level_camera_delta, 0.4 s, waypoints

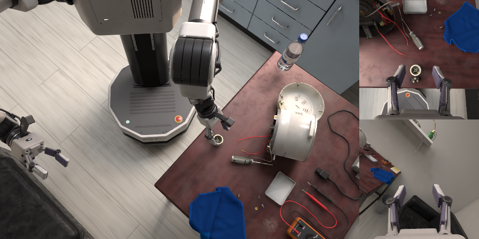R -349 815 135, 82 -5 -58, -45 -69 -57, 63. L 155 1022 294, 40 83 -38, -67 -1 -74, 63. Camera 1139, 1 95 33, 100 -1 0

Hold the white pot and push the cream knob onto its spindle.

R552519503471485506500 L486527526492511490500
